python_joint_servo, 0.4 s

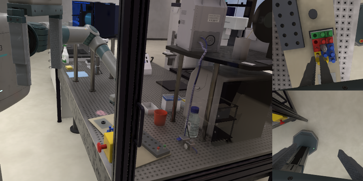R joints 126 50 -81 131 -48 101 -93, 358 -219 1446, 0 0 -100, 0 -100 0, 128. L joints 83 80 -120 112 73 -57 -10, 408 517 959, 0 0 -100, -74 -67 0, 12. Torso joints 926. Base. Camera 623 -692 1597, -11 93 -34, 99 14 7
right.servo_j([2.194, 0.866, -1.414, 2.278, -0.841, 1.757, -1.625])
right.gripper.move(0.128)
left.servo_j([1.444, 1.403, -2.093, 1.955, 1.267, -0.987, -0.180])
left.gripper.move(0.012)
torso.move(0.926)
base.move(0.000, 0.000, 0.000)

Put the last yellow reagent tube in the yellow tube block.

left.servo_j([1.407, 1.376, -2.104, 1.927, 1.247, -0.942, -0.163])
left.gripper.move(0.000)
